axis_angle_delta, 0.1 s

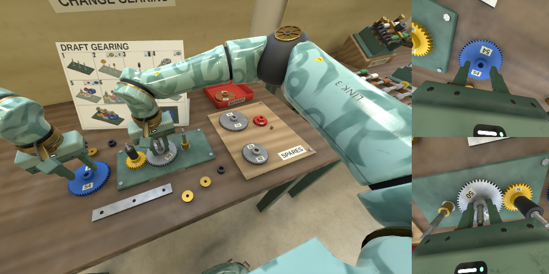R 530 11 34, -1 0 -100, -8 100 0, 29. L 529 231 36, 1 0 -100, -18 98 0, 45. Base. Camera 217 -27 413, 62 -23 -75, -35 -94 0

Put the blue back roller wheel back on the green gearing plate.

right position: 0.0 0.0 0.0; gripper: 1.7
left position: 0.0 0.0 -0.3
